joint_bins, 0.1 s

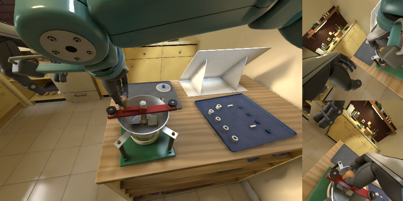R joints 138 -4 -92 98 90 -89 101, 412 96 1091, -1 -3 -100, 100 0 -1, 18, tips 14 31 124, 24 63 125, 8 65 125. L joints 151 68 -92 130 103 -90 57, 383 244 1163, 0 -1 -100, -99 14 0, 36, tips 15 -21 124, 24 -72 125, 7 -72 125. Torso joints 239. Base. Camera 180 3 1299, 74 2 -67, 3 -100 0

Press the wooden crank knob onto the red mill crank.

127 128 127 129 127 129 129 7 128 128 128 128 128 128 128 128 128 128 128 128 128 128 128 128 94 128 128 128 128 128 128 128 128 128 128 128 128 128
